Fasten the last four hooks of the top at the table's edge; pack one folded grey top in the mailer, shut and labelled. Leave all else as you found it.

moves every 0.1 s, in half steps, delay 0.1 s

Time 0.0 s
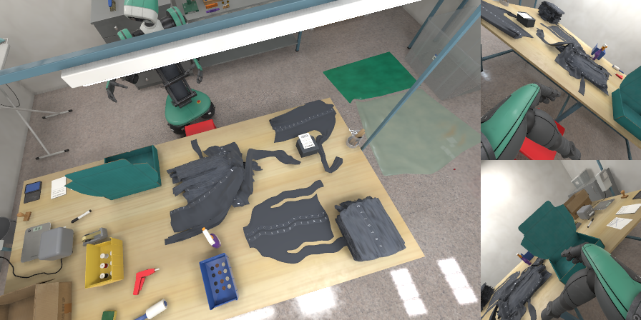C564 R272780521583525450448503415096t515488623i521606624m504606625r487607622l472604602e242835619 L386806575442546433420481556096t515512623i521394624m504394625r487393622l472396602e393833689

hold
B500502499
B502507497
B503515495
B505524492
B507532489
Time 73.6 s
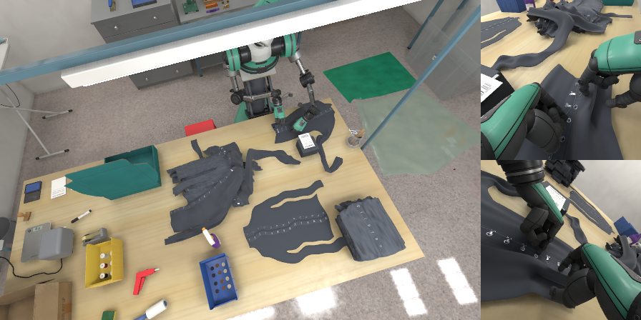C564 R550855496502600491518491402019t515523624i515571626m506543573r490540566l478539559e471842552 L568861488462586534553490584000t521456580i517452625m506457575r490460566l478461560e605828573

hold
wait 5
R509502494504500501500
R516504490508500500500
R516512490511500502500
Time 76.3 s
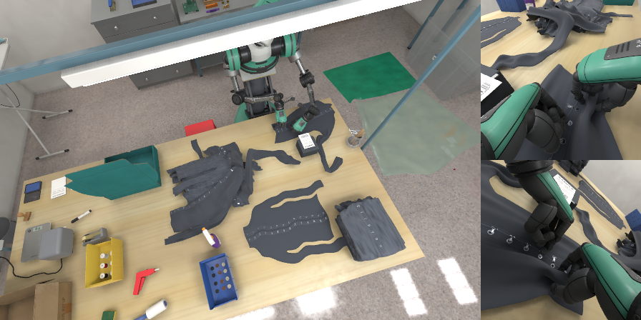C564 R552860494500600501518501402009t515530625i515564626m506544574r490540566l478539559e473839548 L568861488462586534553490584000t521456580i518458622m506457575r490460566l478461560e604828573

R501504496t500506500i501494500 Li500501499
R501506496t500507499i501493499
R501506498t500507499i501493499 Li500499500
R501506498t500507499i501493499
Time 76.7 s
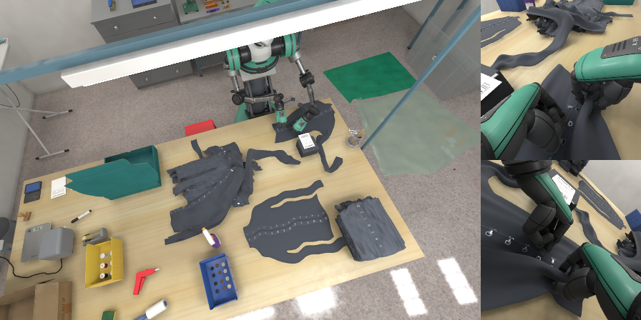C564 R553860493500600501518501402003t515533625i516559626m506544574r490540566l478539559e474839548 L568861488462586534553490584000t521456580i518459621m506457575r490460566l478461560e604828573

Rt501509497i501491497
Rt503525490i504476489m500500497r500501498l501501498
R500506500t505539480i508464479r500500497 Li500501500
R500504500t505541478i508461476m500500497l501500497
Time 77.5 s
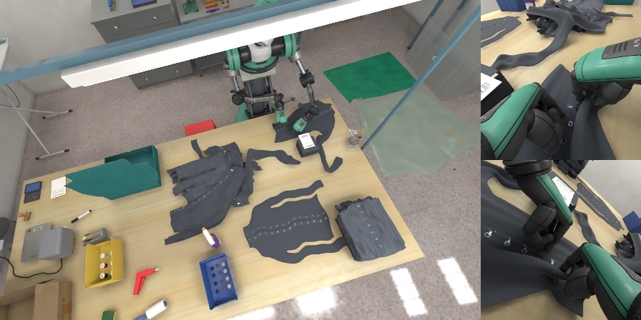C564 R553860492501600496518496402000t515538624i516556626m506544569r490540562l479540556e473839549 L568861488462586534553490584000t521456580i518459622m506457575r490460566l478461560e604828573

R498492509463500493500m500500497l500501498 Li500499500
R500490508463500493500m500500497r500501497l500501498
R500490508465500492500m500500497l500501498 Li499498501
R500490508465500492500r500501498
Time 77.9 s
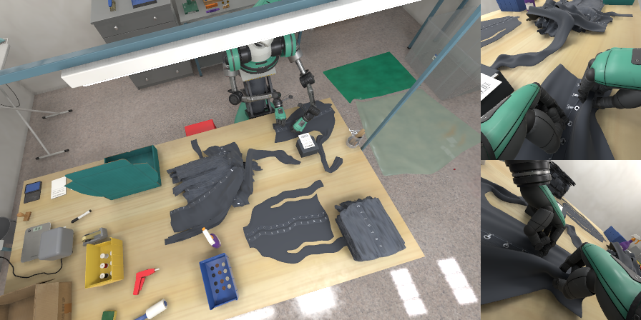C564 R553858493505596472518471406000t515539624i516557626m506544566r490540559l478540553e466842552 L568861488462586534553490584000t521456580i519459621m506457575r490460566l478461560e604828573

R500490508465500492500i509459475m500501498l500501499e474504504
R501490506463500493500r500501499l500501499
R499490506464500494500
R499492506466500494500r500501499 Li499498501
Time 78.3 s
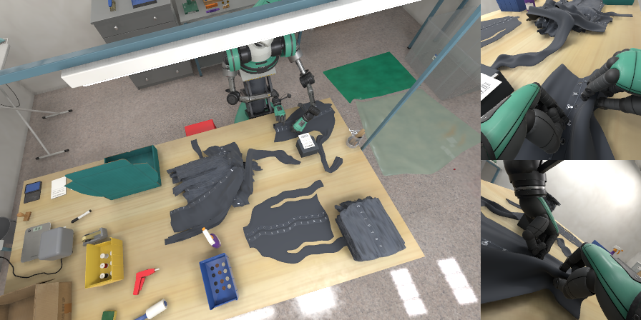C564 R553856493510586449516448416000t515540624i516557626m506545563r490541557l478541551e461843553 L568861488462586534553490584000t521456580i518459622m506457575r490460566l478461560e604828573

R499494506472500495500r500501499 Li499497501
hold
Li499495501
Li499494501
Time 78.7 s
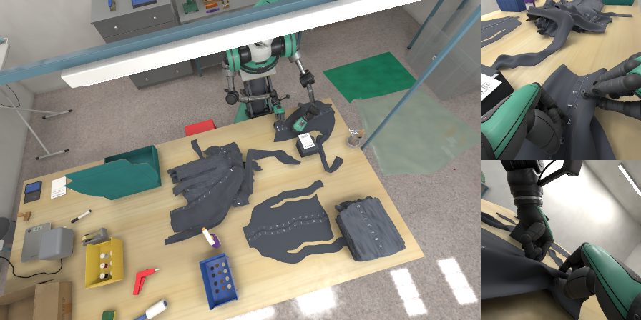C564 R553855494512574434514433427000t515541624i516558626m506545563r490542556l478542551e459844555 L568861488462586534553490584000t521457580i518457623m506457575r490460566l478461560e604828573

Li498493502
L500502500
R500498500496500499500 L500490500i498493502
R500498502491500498500 L498478499i498492502
R499500502487500497500 L488474495i499495501
R499502504487500497500 L479480489i499496501
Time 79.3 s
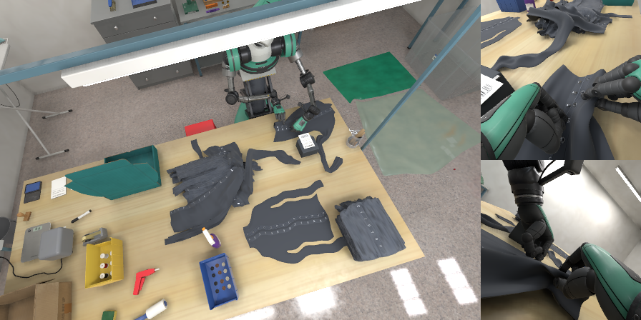C564 R553854493513573433514432428000t515541624i516558626m506545563r490542556l478542551e459844555 L568860488462586534553490584000t521456580i518454624m506457575r490460566l478461560e605828573

R499502502487500497500 L470488485i500498501
R500502502487500497500 L467496483
R500502502487500497500 L465500484i500499500
R500500502487500497500 L465502484
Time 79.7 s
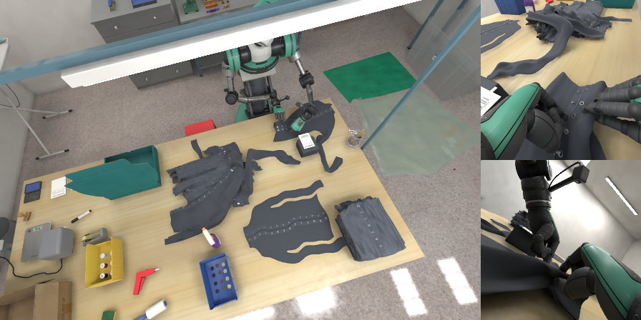C564 R553854494514567427512426434000t515541624i516558627m506545563r490542556l478542551e458844555 L564857486462586534553490584000t521456580i517452624m506457575r490460566l478461560e602827570

R499500502487500499500 L474512488
R500502502487500499500 L486524493
R500502502487500497500 L498526499
R500500502489500497500 L500520500
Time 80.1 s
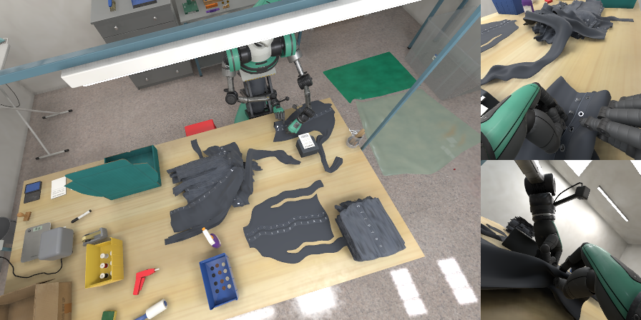C564 R553854494515560421511420441000t515541624i516558627m506545563r490542556l478542551e458844556 L558858483462586534553490584000t521456580i517452624m506457575r490460566l478461560e599827568

R500498502493500498500 L501512496
L501506494
R500500500498500500500 L504504491
L506504490
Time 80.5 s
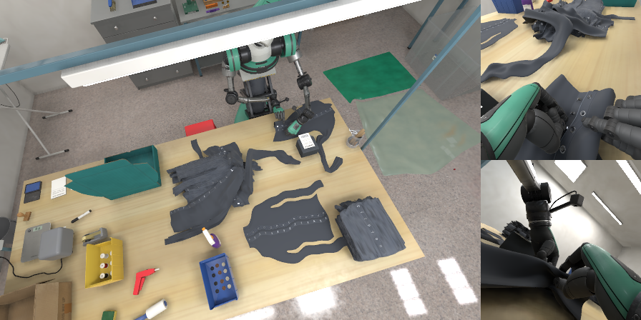C564 R553854494516555418510416446000t515541623i516558627m506545563r490542556l478542551e458844556 L558861482462586534553490584000t521456580i518455623m506457575r490460566l478461560e598827567

L504504493
Li499496502
Li499495502
hold
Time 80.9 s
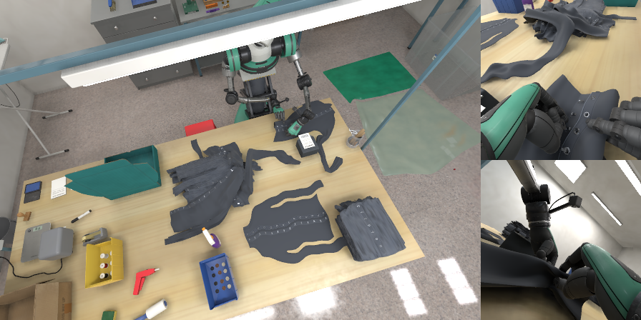C564 R553854494516554417510416447000t515541623i516558627m506545563r490542556l478542551e458844556 L558861480462586534553490584000t521456580i518456623m506457575r490460566l478461560e598826566

Li499494502
Li499496501
Li499495501
R502496500493500498500
R501492498487500497500 Li498491502
R505490495481500496500e507494488
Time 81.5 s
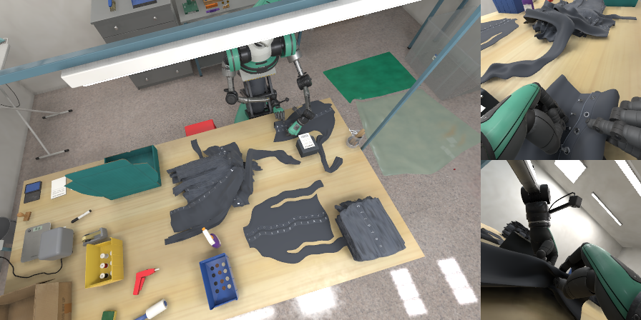C564 R553854494516553417510415448000t515541623i516558627m506545563r490542556l478542551e458844556 L558861480462586534553490584000t521456580i518456623m506457575r490460566l478461560e598826566

R504490491481500496500e509494485 Li498490503
R504494493485500497500
R501496496 L500504500i498492502
Li498492502
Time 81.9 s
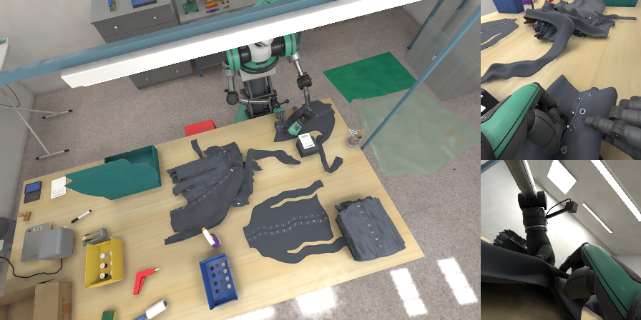C564 R554852492517543411508410458000t515541623i516558627m506545563r490542556l478542551e459843553 L558861480462586534553490584000t521456580i518455624m506457575r490460566l478461560e598826566

Li498492502
hold
Li498491502
hold
R500498502 Li498490503
hold
Li498490503
Li498489503
Li498489503
Li498489503
Li498489503
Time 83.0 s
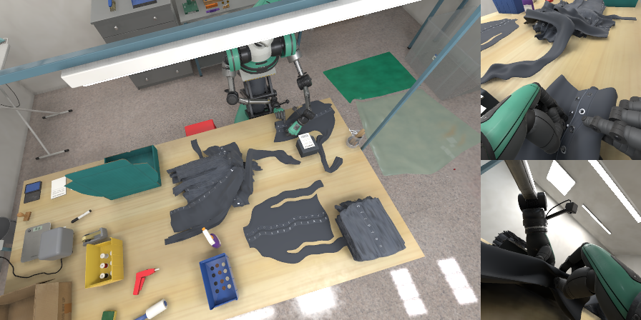C564 R554852492517542411508409459000t515541623i516558627m506545563r490542556l478542551e460843553 L558861480462586534553490584000t521456580i517453624m506457575r490460566l478461560e598826566

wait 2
R499500502508500500500
R498502500521500503500
R496502501532500506500
R496504501535500508500
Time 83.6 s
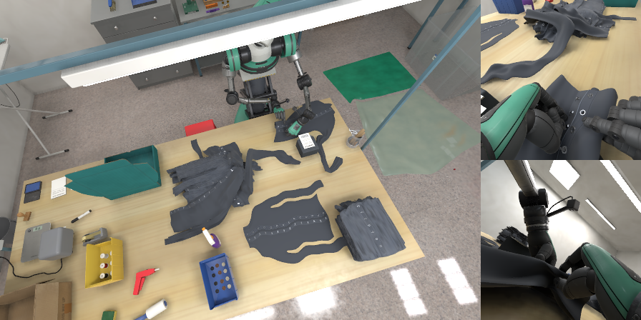C564 R554853493516548414508412453000t515541623i516558627m506545563r490542556l478542551e459844554 L558861480462586534553490584000t521456580i517452624m506457575r490460566l478461560e598826566

R496506501537500507500
R498506499537500507500e502500500 Li498490502
R498506499537500507500
R498506499537500507500
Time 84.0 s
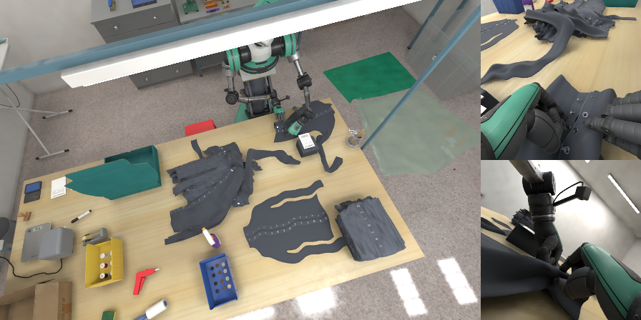C564 R553855493513571431513429430000t515541624i516558627m506545563r490542556l478542551e459844555 L558861480462586534553490584000t521456580i517451625m506457575r490460566l478461560e598826566

R499506496537500507500
R499506494537500507500
R500506492537500507500
R500506492537500507500
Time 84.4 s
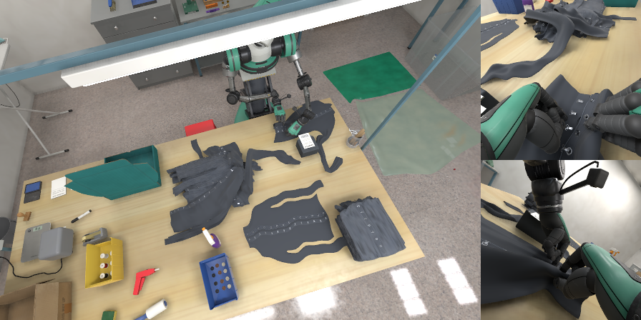C564 R553857494509587451516450415000t515540624i516557626m506545563r490542556l478542551e461844555 L558861480462586534553490584000t521456580i517451625m506457575r490460566l478461560e598826566

R500506492537500507500e525490484
R501506494537498507500
R499506494535500508500
R501506494532500506500t506538478
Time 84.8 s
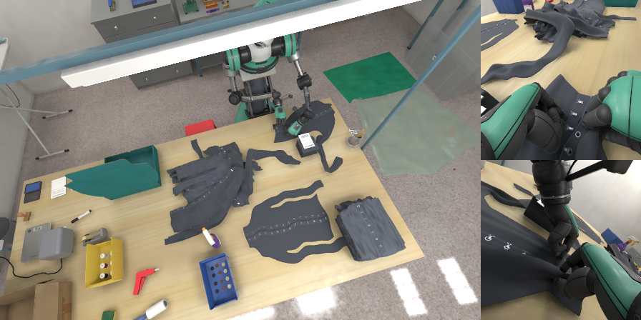C564 R553858493505596474518474405000t515540624i516557626m506545563r490542556l478542551e466843553 L558861480462586534553490584000t521456580i517452625m506457575r490460566l478461560e598826566

R501506494528500505500
R501506494524500504500
R499508496520500505500
R500508498517500504500 Li498491502
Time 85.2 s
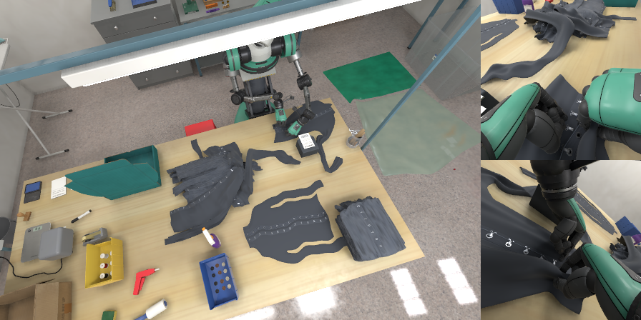C564 R553859493502600492518492402000t515539624i516556626m506545563r490542556l478542551e471841551 L558861480462586534553490584000t521456580i517452625m506457575r490460566l478461560e598826566

R500508498517500504500
R499508496517500504500i509460476
R500508498513500503500t505534482i508464480m500500501r500500501l500500501
R499508502t503517492i504481491m500500502r500498503l501499504
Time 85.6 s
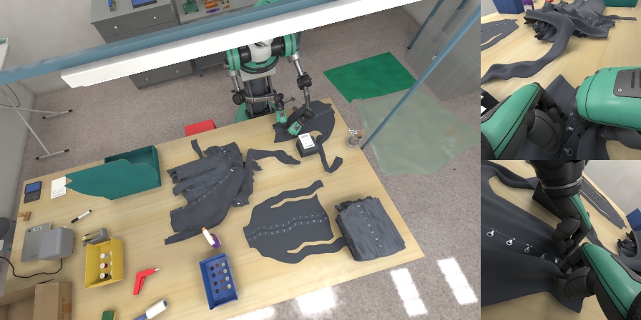C564 R553860493500600504518504402000t515539624i516556626m506545563r490542556l478542551e475839549 L558861480462586534553490584000t521456580i517452625m506457575r490460566l478461560e598826566

R498508507t501499499i500500498m500500506r500498506l501498507
R498508509t500493500i498507500m500499509l500498504
R500508508t498493500i495507500
R498508507t499494500i497506500m500500502r500500502l500500502
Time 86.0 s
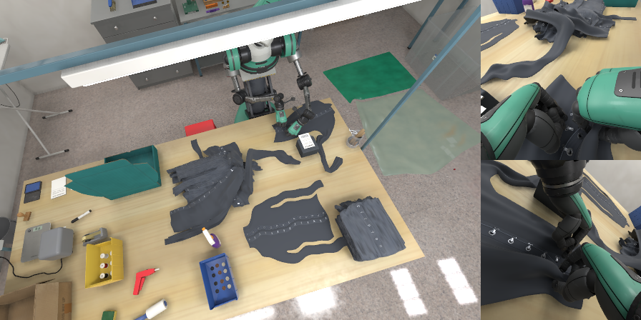C564 R553860494500600505518505402002t515534624i517559625m506544571r490540562l478540556e475839549 L558861480462586534553490584000t521456580i517452625m506457575r490460566l478461560e598826566

R496508507t499498500i497505500m500500502r500500502
R496508507r500500502
R496506507t500501500r500500502l501500501
R495508505r500500502
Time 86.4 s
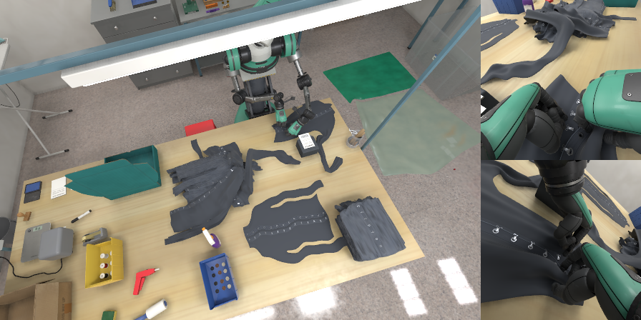C564 R553860496500600505518505402009t514531624i515565625m507544574r490540564l478540558e475840550 L558861480462586533553490584000t521456580i517451625m506457575r490460566l478461560e598826566

R495508505i499499500r500500502l500500501
Ri499497500
Ri499496500
Ri499495499
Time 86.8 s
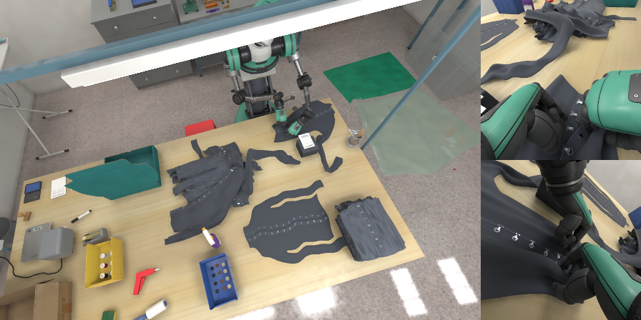C564 R552860496500600504519504402009t515531624i515567626m507544574r490540566l478540559e475840550 L558861480462586534553490584000t521456580i517451625m506457575r490460566l478461560e598826566

Ri499494499l501499500
Rt500502500i500495499
R496508501t500504500i500496499
R497508503
R495508505t500504500
Rt500503500i500497499
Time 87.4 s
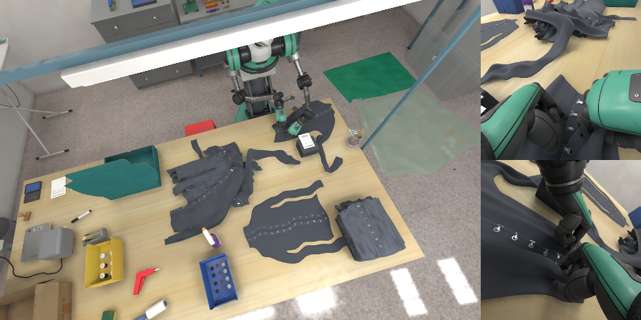C564 R552860496500600504518504402006t515535624i515567626m507544574r490540566l479539559e474840550 L558861480462586534553490584000t521456580i517452625m506457575r490460566l478461560e598826566

Rt500503500
R497508505t500503500i500497499 Li498491502
Rt500503500i500498499
R497508505t500503500
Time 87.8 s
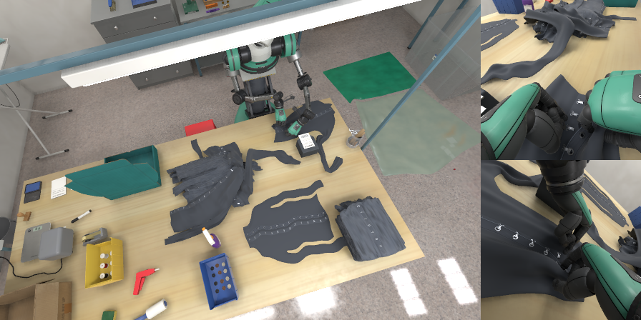C564 R552860497500600504518504402003t515538624i514569626m507544574r490540566l479539559e474840551 L558861480462586534553490584000t521456580i517452625m506457575r490460566l478461560e598826566

R497508503t500503500i501498499
Rt500503500i501498500
Rt500504500i500499500
R498506500498500500500t500504500i500499500
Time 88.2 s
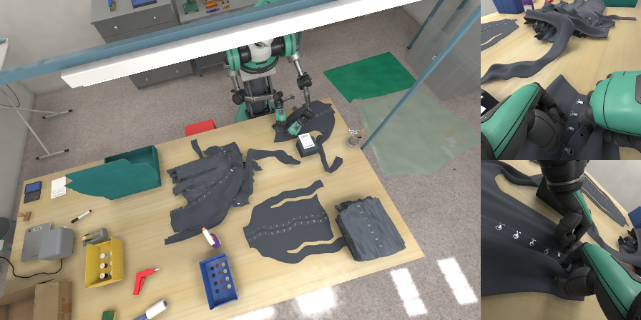C564 R552860497500600504518504402000t515542624i515570626m507544574r490540566l479539559e474841551 L558861480462586534553490584000t521456580i517452625m506457575r490460566l478461560e598826566

R499504502487500499500t500504500
R497500505476500496500
R497496505469500493500i500498500e465510509
R499494504468502494500t501514493i502482495m500500499r500500498l500501499
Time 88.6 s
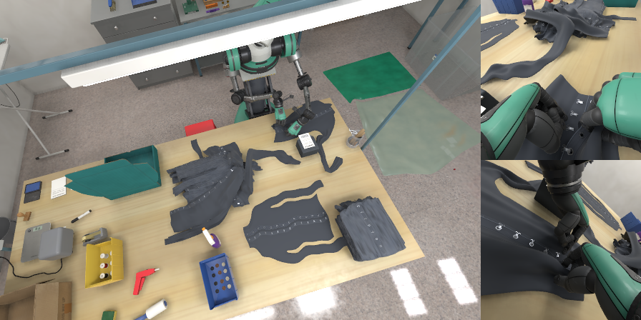C564 R552860498501600497519497402000t515545625i515571626m507544574r490540566l479539559e472842552 L558861480462586534553490584000t521456580i517452625m506457575r490460566l478461560e598826566

R500492502468502494500t504527485i505468488m500500497r500500497l500500497
R500492502466500494500t505534478i507462482
R500492502465500492500m500500497r500500497l501500497
R502494501467500492500t505532479m500500497r500500497
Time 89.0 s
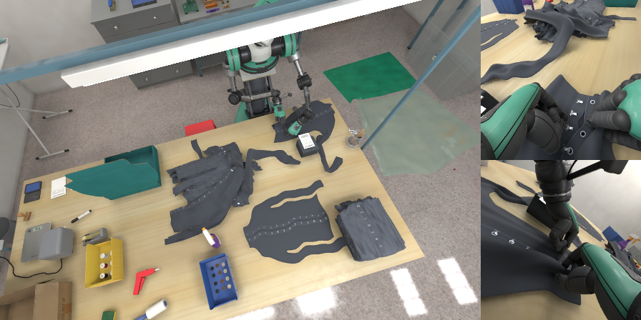C564 R552858497505596471518470406000t515550623i515566625m507544571r490540563l479539557e466843554 L558861480462586534553490584000t521456580i517452625m506457575r490460566l478461560e598826566

R502494501468500494500m500500497l501501498
R502492500466500494500m500500497r500500497l500500498
R502494500466500494500t505531480m500500497l500500498
R502494500468500494500m500500497r500500497l500500498e482500500
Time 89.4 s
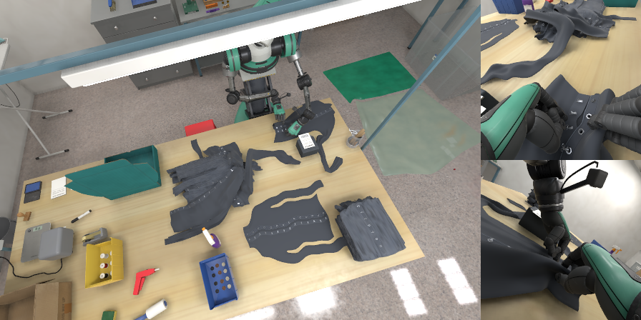C564 R552856496509586449516449416000t515550622i515567625m507544567r491540560l479539554e461844556 L558861480462586534553490584000t521456580i517452625m506457575r490460566l478461560e598826566

R502494500468500494500m500500497l500501498
R500494500469500493500m500500497r499501498
Rm500501498l500501499
R500498500493500498500l500501499
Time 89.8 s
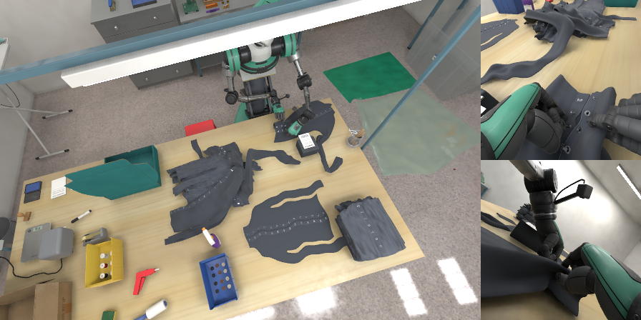C564 R553855496513573433514431429000t515551622i515567625m507544564r490540557l479540552e458844556 L558861480462586534553490584000t521456580i517452625m506457575r490460566l478461560e598826566

Rr500501499
Rl500501499
R500500500r500502499
R501500498 Li498490502
R502500491
R505498486
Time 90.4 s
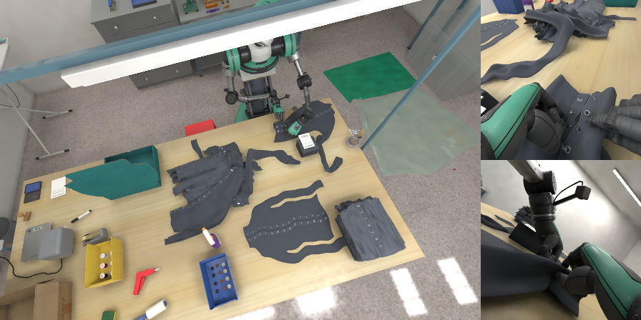C564 R553855495513572432513431429000t515551622i515567625m507545563r490542556l478542551e458844556 L558861480462586534553490584000t521456580i517452625m506457575r490460566l478461560e598826566

R504498485
R506500484
R506500482 Li498490502
R505500486 Li498489502
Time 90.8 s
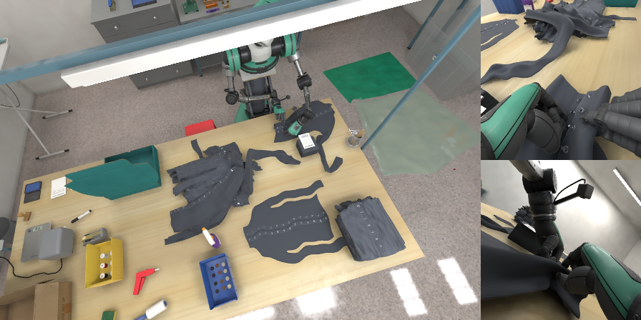C564 R554854493513572432513431429000t515551622i515567625m507545563r490543556l478542551e459844555 L558861480462586534553490584000t521456580i517452625m506457575r490460566l478461560e598826566

Li498489502
hold
R500500498 Li498489502
Li498489502
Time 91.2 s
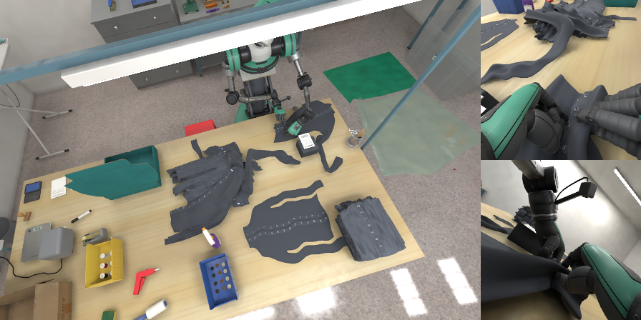C564 R554854491513572432513431429000t515551622i515567625m507545563r490543556l478542551e460844554 L558861480462586534553490584000t521456580i517451625m506457575r490460566l478461560e598826566

Li498488502
hold
Li498489502
R500502498 Li498489502
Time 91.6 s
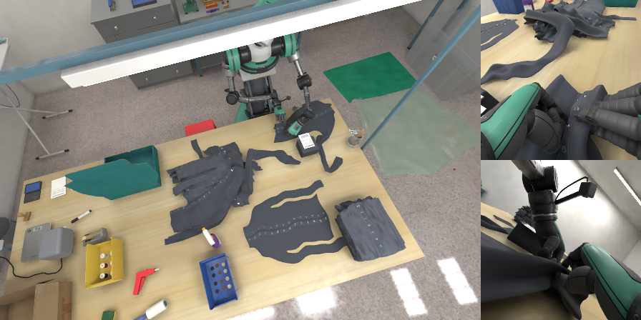C564 R554854491513572432513431429000t515551622i515567625m507545563r490543556l478542551e460844554 L558861480462586534553490584000t521456580i517451625m506457575r490460566l478461560e598826566

hold
hold
R500500498 Li498488502
Li498488502
Li498488502
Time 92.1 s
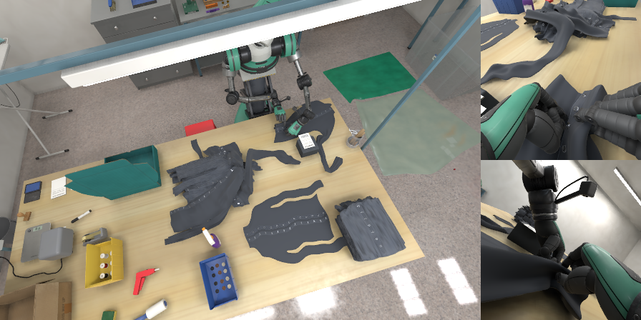C564 R554855491513572432513431429000t515551622i515567625m507545563r490543556l478542551e460844554 L558861480462586534553490584000t521456580i517451625m506457575r490460566l478461560e598826566

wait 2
R501506498496500499500
R501514498494500499500 Li498488502
R500518500494500499500 Li498488502
R499516502 Li498488502
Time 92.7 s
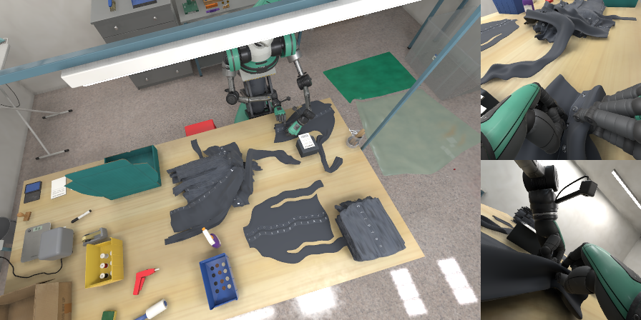C564 R554855490513571431513429430000t515551622i515567625m507545563r490543556l478542551e460844555 L558861480462586534553490584000t521456580i517451625m506457575r490460566l478461560e598826566

R499516504 Li498488502
R499514504
R499508504
Re499498494
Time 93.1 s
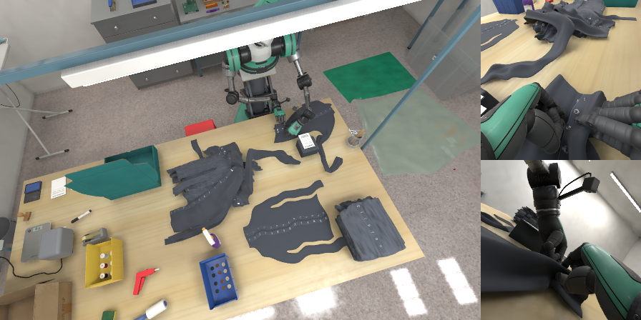C564 R554859491513569429513428432000t515551622i515567625m507545563r490543556l478542551e460844556 L558861480462586533553490584000t521456580i517450625m506457575r490460566l478461560e598826566

hold
hold
hold
hold
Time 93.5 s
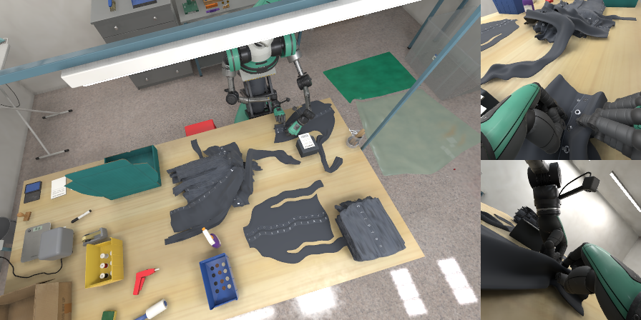C564 R554859492513569429513428432000t515551622i515567625m507545563r490543556l478542551e459844555 L558861480462586533553490584000t521456580i517450625m506457575r490460566l478461560e598826566

hold
R500508500498500500500
R500514500496500499500
R500514500
Li498489502
hold
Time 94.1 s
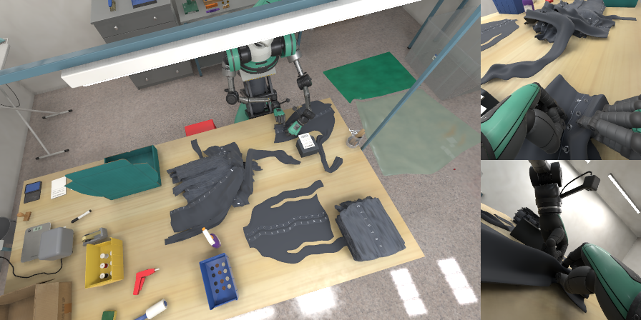C564 R554861492514568428513427433000t515551622i515567625m507545563r490543556l478542551e459844555 L558861480462586533553490584000t521456580i517450625m506457575r490460566l478461560e598826566

hold
R503500495
R504500491 L502506500i498489502
L506496499i498489502
R501500494 L512488497i498489502
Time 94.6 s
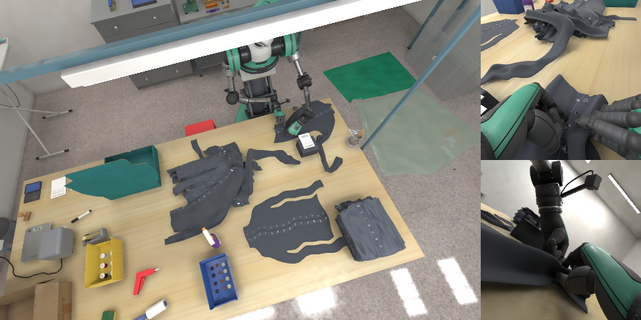C564 R554861491514568428512427433000t515551622i515567625m507545563r490543556l478542551e460844555 L558861480462586534553490584000t521456580i517450625m506457575r490460566l478461560e598826566

R501500496 L519490493
R501500496 L524498488i499496500
R501500498 L518510491i501505499
L509516496i501507498
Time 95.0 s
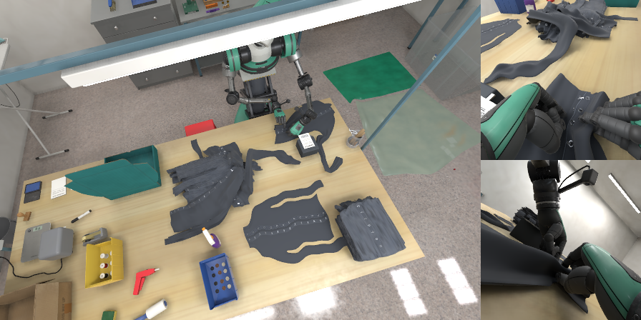C564 R554861490514568428512427433000t515551622i515567625m507545563r490543556l478542551e460844555 L562860479462586534553490584000t521456580i516445626m506457575r490460566l478461560e599825565

Li501506498
hold
L500506502i500502500
hold
